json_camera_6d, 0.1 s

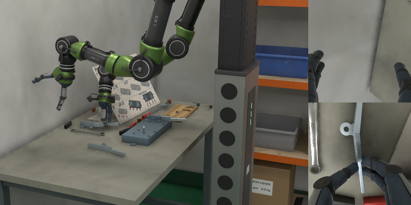R -222 93 2254, 1 93 38, 16 -37 91, 1, tips 0 -9 144, 12 9 147, -12 9 146. L -439 -37 2017, -65 60 47, 65 76 -8, 126, tips 0 75 145, 12 -74 147, -12 -74 147. Base. Camera 1549, 0 -96 -28
{"right": {"position": [-0.222, 0.093, 2.254], "rotation": [-0.988, -0.045, 0.149, 0.155, -0.374, 0.914], "gripper": 0.001, "thumb": [0.000, -0.009, 0.144], "index": [0.012, 0.009, 0.147], "middle": [-0.012, 0.009, 0.146]}, "left": {"position": [-0.439, -0.037, 2.017], "rotation": [0.399, -0.252, 0.882, 0.648, 0.757, -0.077], "gripper": 0.126, "thumb": [0.000, 0.075, 0.145], "index": [0.012, -0.074, 0.147], "middle": [-0.012, -0.074, 0.147]}, "base": [0.000, 0.000, 0.000]}

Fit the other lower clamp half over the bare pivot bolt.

{"right": {"position": [-0.222, 0.076, 2.249], "rotation": [-0.988, -0.047, 0.150, 0.156, -0.374, 0.914], "gripper": 0.000, "thumb": [0.000, 0.023, 0.122], "index": [0.012, -0.020, 0.130], "middle": [-0.012, -0.019, 0.130]}, "left": {"position": [-0.439, -0.037, 2.017], "rotation": [0.399, -0.251, 0.882, 0.648, 0.757, -0.077], "gripper": 0.126, "thumb": [0.000, 0.075, 0.145], "index": [0.012, -0.074, 0.147], "middle": [-0.012, -0.074, 0.147]}, "base": [0.000, 0.000, 0.000]}
